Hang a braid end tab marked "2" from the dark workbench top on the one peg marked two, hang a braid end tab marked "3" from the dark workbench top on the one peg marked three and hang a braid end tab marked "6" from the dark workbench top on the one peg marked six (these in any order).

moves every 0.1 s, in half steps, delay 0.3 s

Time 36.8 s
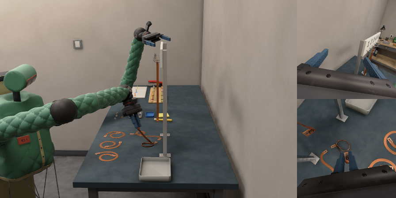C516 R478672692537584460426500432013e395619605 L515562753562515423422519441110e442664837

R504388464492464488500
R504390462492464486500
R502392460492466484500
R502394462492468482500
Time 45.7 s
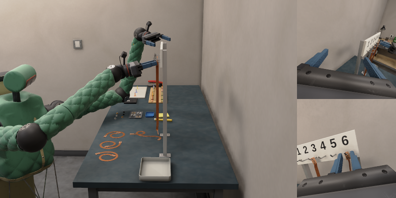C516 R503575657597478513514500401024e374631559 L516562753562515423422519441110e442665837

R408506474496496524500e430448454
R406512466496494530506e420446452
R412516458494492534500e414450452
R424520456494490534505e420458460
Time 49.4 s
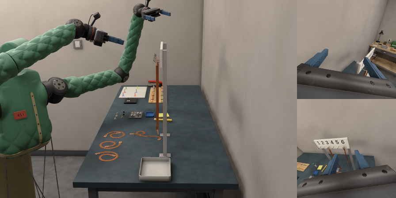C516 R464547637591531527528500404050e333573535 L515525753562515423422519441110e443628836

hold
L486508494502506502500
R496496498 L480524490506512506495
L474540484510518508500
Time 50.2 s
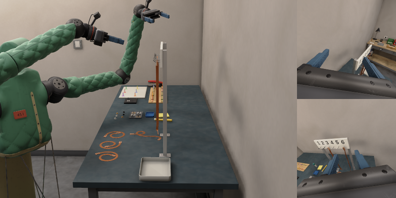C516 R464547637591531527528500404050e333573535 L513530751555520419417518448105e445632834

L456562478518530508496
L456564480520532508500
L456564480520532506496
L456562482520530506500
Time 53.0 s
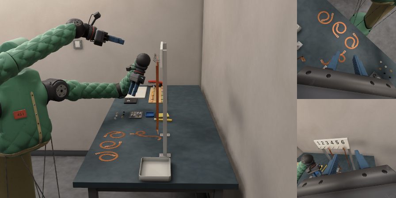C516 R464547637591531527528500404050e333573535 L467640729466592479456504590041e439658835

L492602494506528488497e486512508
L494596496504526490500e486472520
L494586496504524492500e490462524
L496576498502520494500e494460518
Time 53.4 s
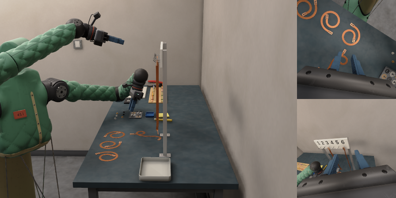C516 R464547637591531527528500404050e333573535 L466664727471595491478502597030e436665836

L498568498500518496500e498446518
L498552500500514498500e502438516
L496540500500510500500e504456510
L498520502e504478502
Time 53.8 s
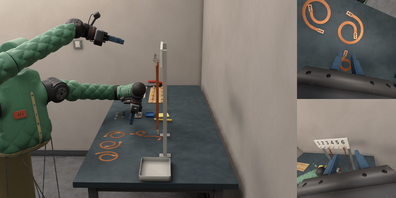C516 R464547637591531527528500404050e333573535 L465681726475597498494500600027e433661840

L498506502e504486500
hold
hold
hold
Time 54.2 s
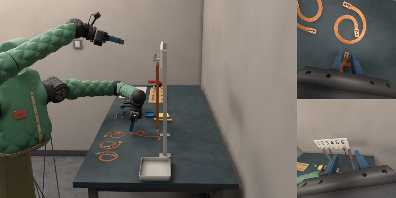C516 R464547637591531527528500404050e333573535 L465692726475597501503500600027e433654842

hold
L496496500
L494494500
hold
L496494500
hold
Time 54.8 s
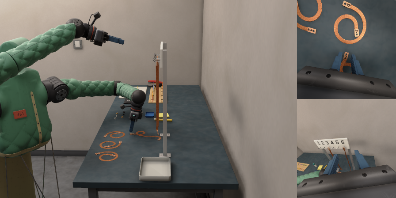C516 R464547637591531527528500404050e333572535 L465692726475597501503500600027e432654842

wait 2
L500500502
L500506502
L500508502
L500508502
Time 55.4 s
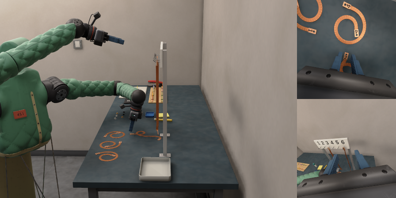C516 R464547637591531527528500404050e333572535 L465692726475597501503500600027e433654842

L500508502
L498508502
L498508500
L498508500
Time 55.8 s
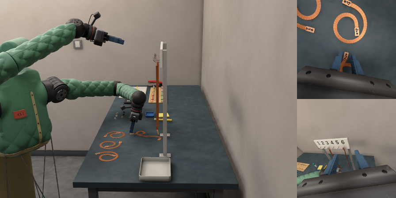C516 R464547637591531527528500404050e333572535 L465694726475597501503500600027e432655842

L498508500
L496508502
L496506502
L496506500
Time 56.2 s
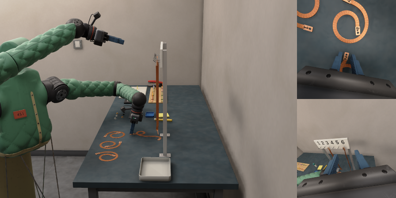C516 R464547637591531527528500404050e333572535 L466697726475597501503500600027e432655842

L498508500
L498496500
hold
hold
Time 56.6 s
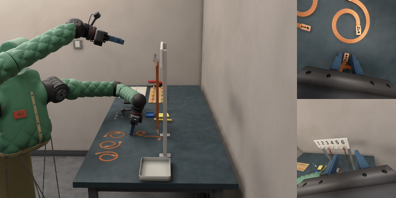C516 R464547637591531527528500404050e333572535 L465698726475597501503500600026e432656842

hold
hold
hold
L496496502500500500473
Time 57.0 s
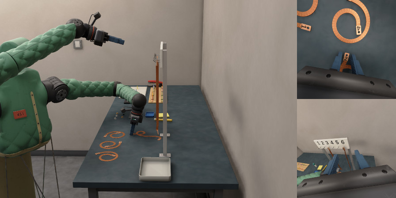C516 R464547637591531527528500404050e333573535 L466698726475597501503500600027e432656842

hold
L498498500500502498500
hold
hold
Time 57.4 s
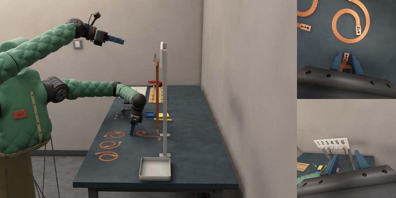C516 R464547637591531527528500404050e333572535 L465698727475597501503500600024e432656842

hold
L500480500500496500500
L504458500500492500500
L508430498500484500500
L510412496500478502500
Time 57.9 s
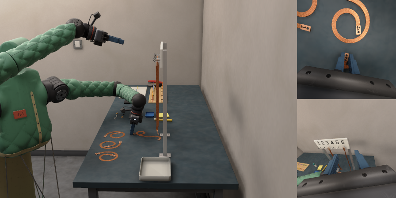C516 R464547637591531527528500404050e333572535 L466698726476597501503500600013e432656842

L508404494498472506500
L508406492498464508500
L504420492498462510500
L502432490498462510500
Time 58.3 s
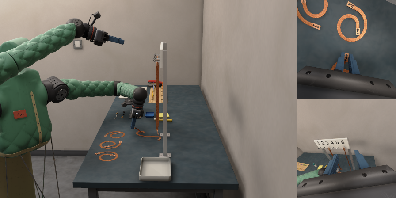C516 R464547637591531527528500404050e333572535 L467689726476597499495500600013e433654842

L500444488496462510500e506478500
L500448488496462510500
L498452488494462510500
L498454488494462510500
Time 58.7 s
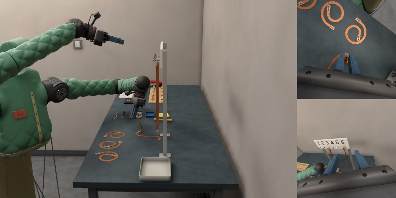C516 R464547637591531527528500404050e333572535 L469670724471595490467500594013e435651841

L500456488492462510500
L500454488492462510500
L500456488492462510500
L500454486492460508500
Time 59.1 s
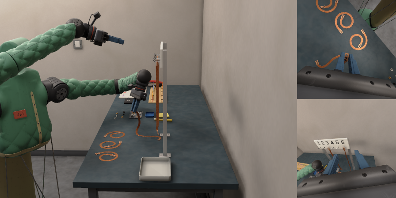C516 R464547637591531527528500404050e333573535 L470660722469592478442500582013e435651841

L500456486490462506500
L502454486490462506500
L502454488488462506500
L504454488488462506500e494508502
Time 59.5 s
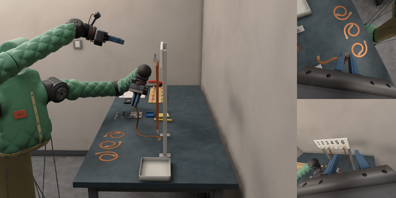C516 R464547637591531527528500404050e333573535 L471652719470589466424500565013e434655840

L504456488488462504500
L504452486490462504500
L504452486488460502500
L504452488488460502500
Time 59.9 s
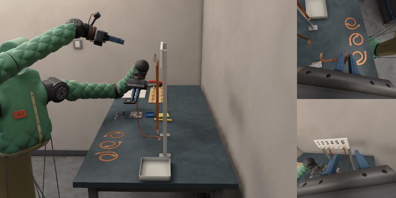C516 R464547637591531527528500404050e333573535 L472643717479584450408500539013e433659840

L504454490488462500500
L506452488488462500500
L508450488488462498500
L508448488490460498500
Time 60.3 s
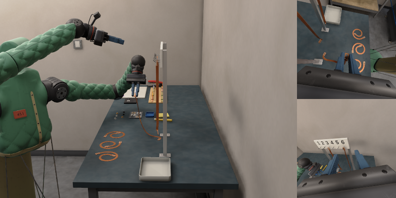C516 R464547637591531527528500404050e333572535 L473633714493579439401500511013e432661840

L508448488490460498500
L506448488490460498500
L508446488492460496500
L508446488492462496500
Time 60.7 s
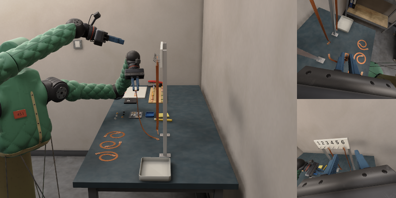C516 R464547637591531527528500404050e333572535 L475624712511574434401500484013e433660840

L508444488492460496500
L508442490492460496500
L508442490494460494500
L508444490494462494500
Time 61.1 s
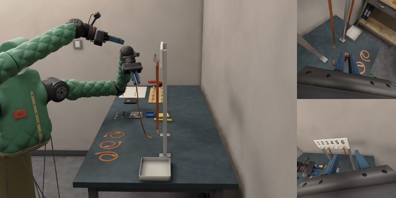C516 R464547637591531527528500404050e333572535 L477615709528571435408500460013e435652840

L508444490494460494500
L508444490494460494500
L506444492496460492500
L508440492496460492500
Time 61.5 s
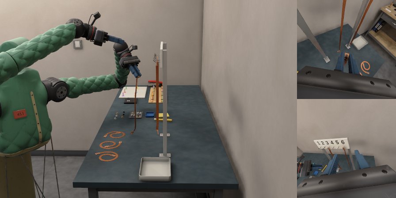C516 R464547637591531527528500404050e333572535 L480603707550566444426500433013e438637840

L510440492496462492500
L516438492496462492500e506394474
L526434492496464488500
L536434492496468486500
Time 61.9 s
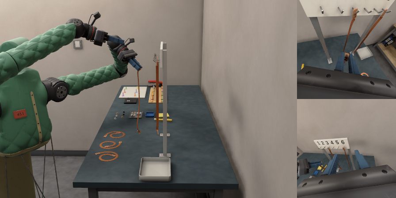C516 R464547637591531527528500404050e333572535 L482593705566562457445500417013e440616838

L544436494496476486500
L546446496496486488500
L542460498496494488500
L534470498498498490500
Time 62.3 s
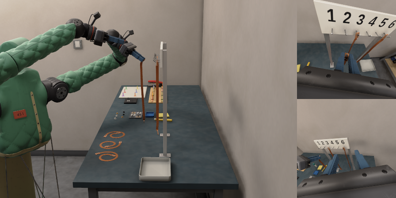C516 R464547637591531527528500404050e333572535 L489579704580555476471500404013e440595833

L516482500
hold
hold
L496496498
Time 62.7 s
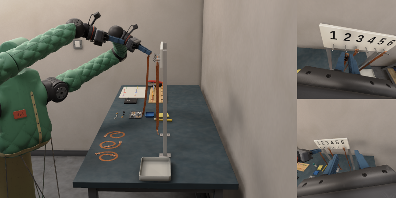C516 R464547637591531527528500404050e333572535 L498571703586548480478500403013e440589831

hold
hold
hold
hold
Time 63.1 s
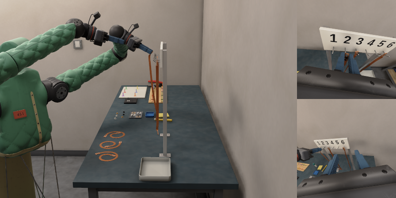C516 R464547637591531527528500404050e333572535 L499570703586547480478500403013e440588830

L494496500
hold
L500500498
L506504498
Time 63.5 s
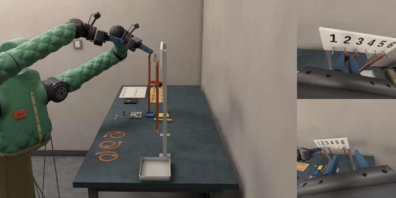C516 R464547637591531527528500404050e333572535 L499570703586547480478500403013e440588830

L510506498
L508506498
L506506498498498498500
L504504500498498496500
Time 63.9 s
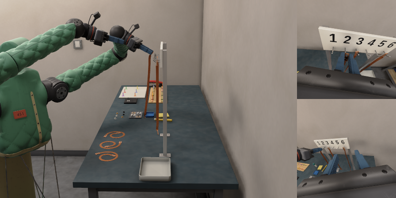C516 R464547637591531527528500404050e333572535 L500571703586547480478500402013e440589830

L504504500498500492500
L504506500498500488500
L504506500496500484500
L502502498496500480500
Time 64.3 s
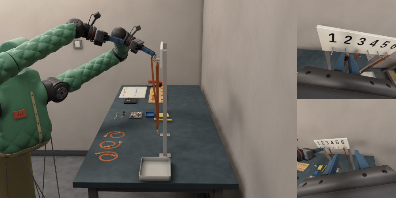C516 R464547637591531527528500404050e333572535 L502572703587546481479500402013e441590830

L500500498494500474500
L500500500494500472500
L500500500494500474500
L500496500496500480500
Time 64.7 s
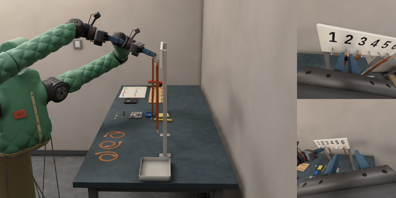C516 R464547637591531527528500404050e333572535 L503574702591536480478500402013e441595832

L500496498496500484500
L500496500496500486500
L502496500498500486500
L502496500498500486500
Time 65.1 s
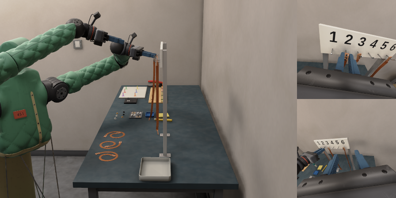C516 R464547637591531527528500404050e333572535 L504575703596521479478500402013e442602833

L502496498498500490500
hold
hold
hold
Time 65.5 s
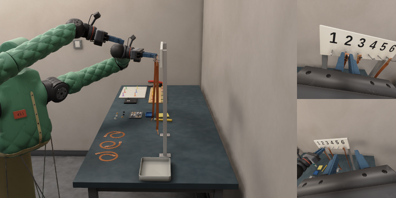C516 R464547637591531527528500404050e333572535 L505575702597509479479500402013e442605834

hold
hold
hold
hold
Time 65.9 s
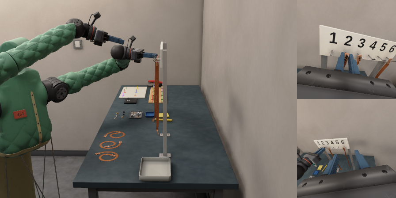C516 R464547637591531527528500404050e333572535 L506575702597507479478500402013e442606834

hold
hold
hold
hold
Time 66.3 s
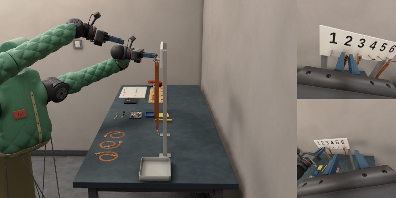C516 R464547637591531527528500404050e333572535 L506575702597507479478500402013e442606834

hold
hold
hold
hold
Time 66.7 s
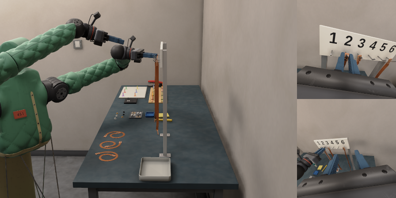C516 R464547637591531527528500404050e333572535 L506575702597507479478500402013e442606834

hold
hold
hold
L496496500500500500511
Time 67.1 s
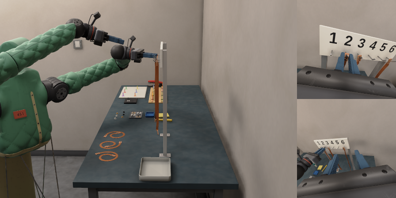C516 R464547637591531527528500404050e333572535 L506575702597507479478500402013e442606834

hold
hold
hold
hold
hold
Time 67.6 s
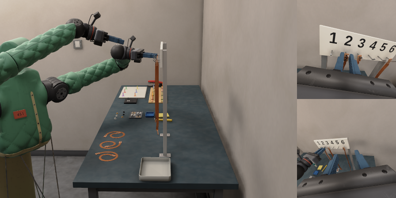C516 R464547637591531527528500404050e333572535 L506575702597507479478500402024e442606834

hold
hold
hold
hold
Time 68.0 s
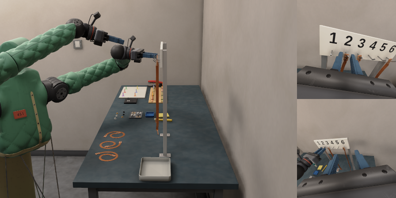C516 R464547637591531527528500404050e333572535 L506575702597507479478500402024e442606834

L476498506500500502500
L454498512502502506506
L434498526504506514500
L424498542504510520514
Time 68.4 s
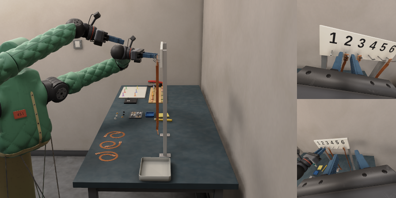C516 R464547637591531527528500404050e333572535 L506575702597507479478500402024e442606834

L424498556506514524500
L430498564510518528505
L444498560510520528500
L452496554510520526504
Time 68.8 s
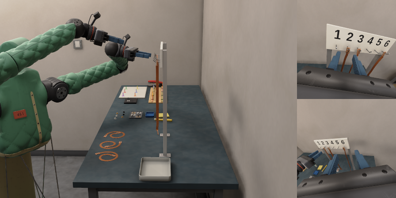C516 R464547637591531527528500404050e333572535 L494575707595516475475500403038e440613837

L462496548510516522500
L470496542508514518503e494532502
L476496532506512514500
L480496524506508510500
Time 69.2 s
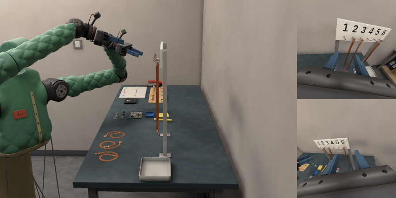C516 R464547637591531527528500404050e333573535 L482575720586535464462500408047e439629840

L488496514504504506500
hold
hold
hold
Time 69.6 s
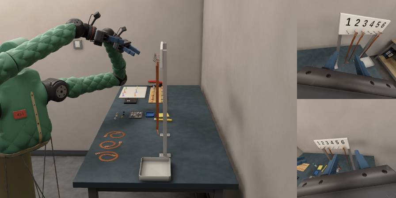C516 R464547637591531527528500404050e333573535 L477575726579545459454500411050e438635840

L496496500
hold
hold
hold
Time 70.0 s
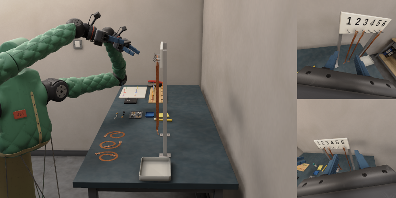C516 R464547637591531527528500404050e333573535 L477575728578547459453500412050e438635840

hold
hold
hold
hold
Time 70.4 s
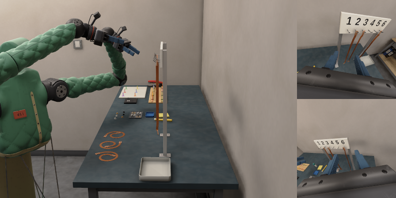C516 R464547637591531527528500404050e333573535 L477575728578547459453500411050e438635840

hold
hold
hold
hold
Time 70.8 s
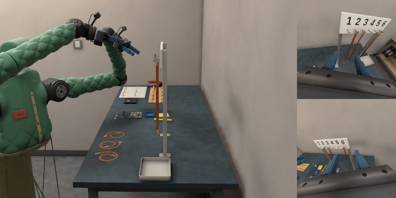C516 R464547637591531527528500404050e333573535 L477575728578547459453500411050e438635840

done
